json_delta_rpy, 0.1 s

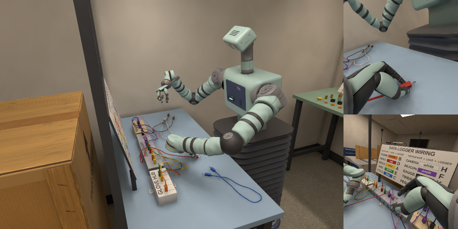R 441 -241 1059, 0 64 -77, 95 25 21, 14, tips 12 21 105, 13 58 106, 5 37 62. L 371 63 837, -51 16 -84, 31 95 -1, 3, tips 13 -27 104, 14 -47 105, 5 -37 54. Base. Camera 769 1018 1535, -26 -88 -40, -95 30 -5

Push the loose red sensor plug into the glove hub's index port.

{"left": {"position": {"x": 0.3, "y": -0.3, "z": 10.7}, "grip": 0.00, "thumb": {"thumb_x": 0.5, "thumb_y": 1.1, "thumb_z": 1.0}, "middle": {"middle_x": 0.0, "middle_y": -1.1, "middle_z": -1.5}}}
